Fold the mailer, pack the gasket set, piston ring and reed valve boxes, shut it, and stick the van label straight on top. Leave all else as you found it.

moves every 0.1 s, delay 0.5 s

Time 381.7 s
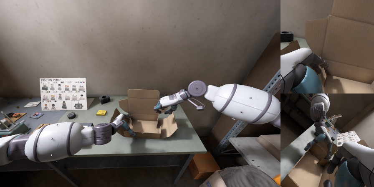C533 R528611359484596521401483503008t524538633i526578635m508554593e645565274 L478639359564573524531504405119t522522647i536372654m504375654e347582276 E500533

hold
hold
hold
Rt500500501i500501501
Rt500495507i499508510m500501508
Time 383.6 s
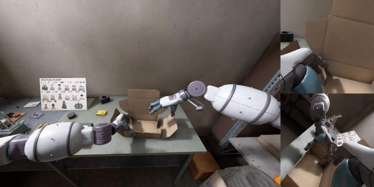C533 R528612359484596521401483503119t522488652i530629653m506629655e646565273 L478639359564573524531504405119t521522647i536372654m504375654e347582276 E500533

R541508496501518510500t500505500i500496500m500489500
R542515496503516512500t500504500i500495500m500495500
R536519498505511512500t500498500i501500500m499500500
R526520500507505510500t500507500i500494500m500499500
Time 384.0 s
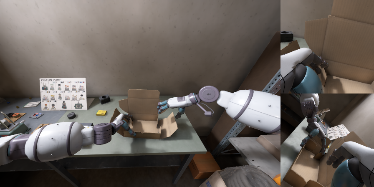C533 R542612357481595524407475527090t522504653i530613655m506616654e655562256 L478639359564573524530504405119t521522647i536372654m504376654e347582276 E500533

R517519502507502508500t499500500i500499500m500498500
R514519502506501507500t500505500i500496500
R513517502505501507500t500499500i500501500m500498500
R510514501504500505500t500499500
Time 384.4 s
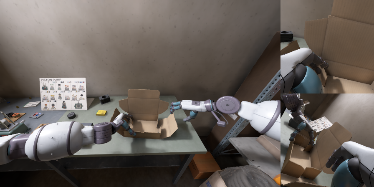C533 R559615355474591531421461547073t522512653i529605655m506605654e662558237 L478638359564573523530504405119t521522647i536373655m504377654e347581276 E500533

R507510502504500504500e500506495
R504509502503500503500e499508497
R504509502503500503500e499513494
R505510501503500503500e498519492
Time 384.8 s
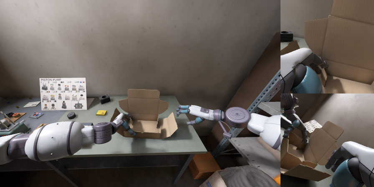C533 R566622356465585540427448545068t522514653i530601655m506604654e663561231 L478638359564573523530504405119t521522647i536373655m504377654e347581276 E500533

R506509501503500504500e497522491
R506508502503500504500e496523491
R505509502503500504500e496524490
R506508502503501503500e496521490
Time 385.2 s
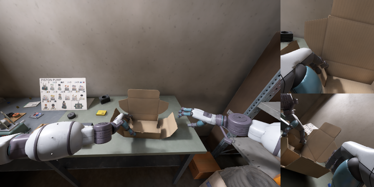C533 R568626356460580544431442543069t521513653i530603655m506603654e662566229 L478638359564573523530504405119t521522647i536373655m504377654e347582276 E500533

R504507500e497514494
hold
hold
hold
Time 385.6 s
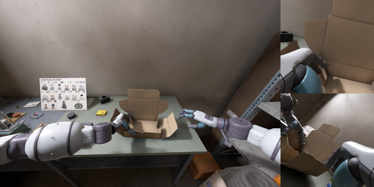C533 R571629357456576548434437540069t521513653i530603655m506603654e661574226 L478638359564573523530504405119t521522647i536373655m504377654e347581276 E500533

R499517506503494503500e488535503
R496531509505488507500e476565506
R483530508505488508500e470572507
R469510506504493506500e473555506
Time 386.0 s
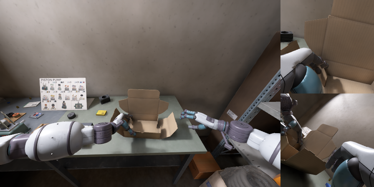C533 R572630357455574550435434539069t521513653i530603655m506603654e660578224 L478638359564573523530504405119t521522647i536373655m504377654e347581276 E500533

R458494503503497504500e475543503
R455489500502498503500e475540501
R457491501503496504500e471542504
R458497503505493504500e469540511
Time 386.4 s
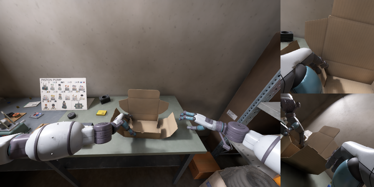C533 R571637358446569548436429529069t521513653i530603655m506603654e653596226 L478638359564573523530504405119t521522647i536373655m504377654e347581276 E500533

R461501506506489503500
R464503508506485501500
R468504509506483498500
R471503509506482496500
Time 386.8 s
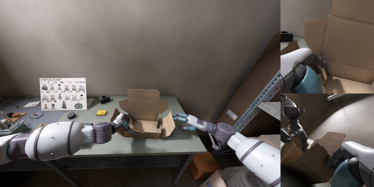C533 R554635359439564548439424523069t521513653i530603655m506603654e643614227 L478638359564573523530504405119t521522647i536373655m504377654e347582277 E500533

R473502509506482495500i501500500e484499543
R475501508506483494500
R484501506504489495500
hold
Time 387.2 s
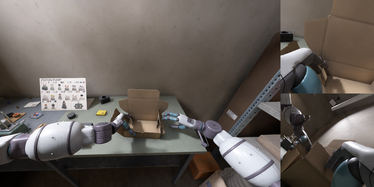C533 R539635361430558542439421506069t521513653i529603655m506603654e632624238 L478638359564573523530504405119t521522647i536373655m504377654e347581277 E500533

R499502501
hold
hold
R494502503503498497500t500503500m500497500
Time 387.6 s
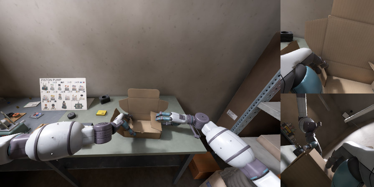C533 R528635363425559530435426484070t521513653i530603655m506603654e626624253 L478638359564573523530504405119t521522647i536373655m504377654e347581276 E500533

R488503504505497494500t500505500m500495500
R487503505506499492500m500495500
R492504505505502490500t500499500m500495500
R495505504505504489500m500495500
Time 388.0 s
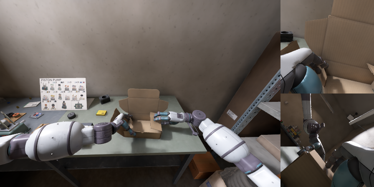C533 R527635363425560529434427483070t521513653i530603655m506603654e625624253 L478638359564573523530504405119t521522647i536373655m504377654e347582277 E500533

R496505504506505488500m500495500
R497506503508506488500m500495500e515485498
R498506503509507487500m500495500e516484497
R499506501510508487500m500495500
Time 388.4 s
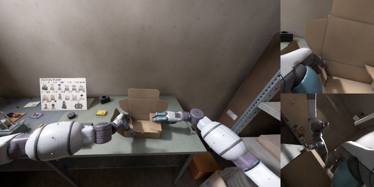C533 R524636364430564532429433477065t522516653i530604655m506598654e626622256 L478638359564573523531504405119t521522647i536373655m504376654e347581276 E500533

R500505500511509488500i499500500m500495500 L500507500
R501505500513510488500m500495500
R501505500513510489500t500501500i500499500m500499500
R501505500514510490500t500507499i500495500m500499499
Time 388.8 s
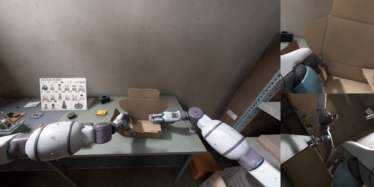C533 R523638366443571543418448477063t522514653i530604655m506592654e631616255 L478638359564573523531504405119t521522647i536373655m504376654e347582276 E500533

R502505500514510491500
R503505500513510491500t500507500i500494500m500498500 L500504498
R503504501512509492500t500504500i500495500m500497500 L500501497
R505505502508506495500t500504500i500494500m500497500 L500498496
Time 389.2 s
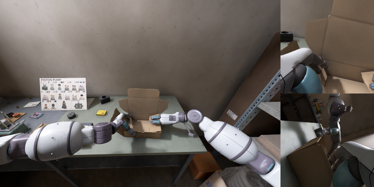C533 R524640366462571560408466482061t522514653i529604655m506588655e637611252 L478638359564573524531504405119t521522647i536373654m504376654e347581276 E500533

R507506501504503499500t500505500i500493500m500496500 L501497495
R507504502t500506499i500493499m500496499 L501497496
Rt500507499i500493499m500495499
Rt500507499i500493499m500495499 Li496498499
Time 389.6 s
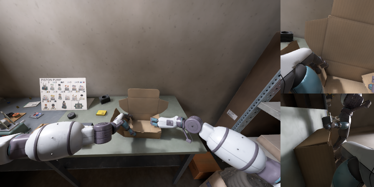C533 R525641367480562576402481490052t522521653i530602655m506586654e639610248 L478638359564573523531503405119t521522648i536372654m504376654e347581276 E500533

Rt500507499i500493500m500496500 Li497500499
Rt500507499i500493500m500496500 Li497492496m502490498
Rt500507499i500493500m500495500
Rt501509499i500492499m500494499
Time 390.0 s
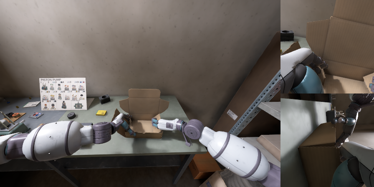C533 R528642367484558580402483493041t522527653i529595654m506582654e639611245 L478637357564574522531501405119t521521648i533375655m503376654e346580276 E500533

Rt501510499i500492499m500494499
Rt501512498i500492499m500493499
Rt501513497i500493499m500493498
Rt501515496i500492498m500492497
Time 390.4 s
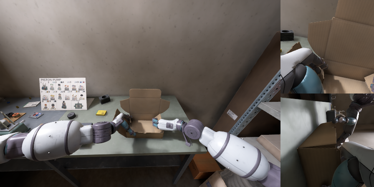C533 R528642367484558580402483493030t522533652i529590654m506577654e639611245 L478637357564574521531501405119t521521648i532374655m504371653e346580276 E500533

Rt502516496i500492498m501491497
Rt502517495i500492498
Rt502518495i500492498m501491497
Rt502520494i500492498m500490496
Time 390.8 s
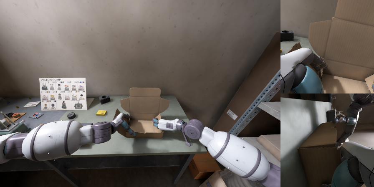C533 R528642367485558580402483493023t522535652i529584654m506574654e639611245 L478636357564574522531501405119t521521648i532371654m504366652e346580276 E500533

Ri500492498
Rt503521494i500491498
Rt503522494m501490496
Rt503523493
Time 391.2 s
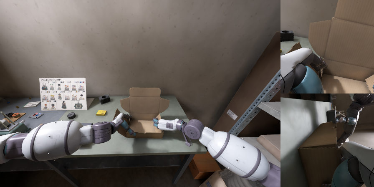C533 R528642367485558580402483493020t522536652i530581653m506573654e639611245 L478636357564573522531501405119t521521648i532371654m504366652e346580276 E500533

Rt504523493i500490497m501489495
Rt504524493m500488495
hold
Rt504525491i499489496m501487494
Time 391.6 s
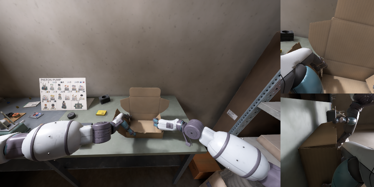C533 R528642367485558580402484493019t521537652i530580654m505572654e639611245 L478636357564574522531501405119t521521648i532371654m504366652e346580276 E500533

hold
R499502500t504527490i500488496 L501492499e499493502
R499505500 L500478498e497486502
R499508500t504527490i500488497m500486493 L499465498e494480501
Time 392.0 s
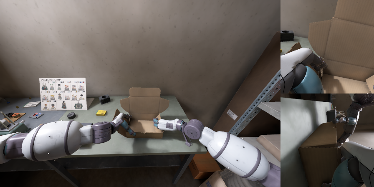C533 R528642367485558580402484493018t521538652i530580654m505572655e639611245 L478636357564574522531501405119t521521648i532371654m504366652e346580276 E500533

R500509499t505528490i500488497m500484493 L497461498e494479500
R499511499499500500500 L494459500t500497501i499494497e492477498
R500513500t508527490i500488496m502482492 L492459501i500494497e491477496
R500514500t510526490m502481491 L494470501t500498501e494483497
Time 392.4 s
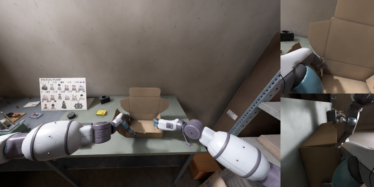C533 R528642367485558580402484493015t521540652i530578653m506572655e639611245 L478635357564574521531501405119t521521648i532371654m503365652e346578276 E500533

R500516500t508527490i500487495m501484494
R499516500t508528489i500487495m500483493 L499499502
R499516500
hold
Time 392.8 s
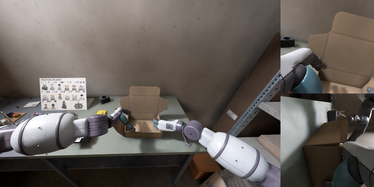C533 R528644367484557580402484493008t517544650i530574652m505572655e639612245 L476619356565573521531501405119t522519649i530371654m505365652e343569276 E500533

hold
hold
hold
L500501503
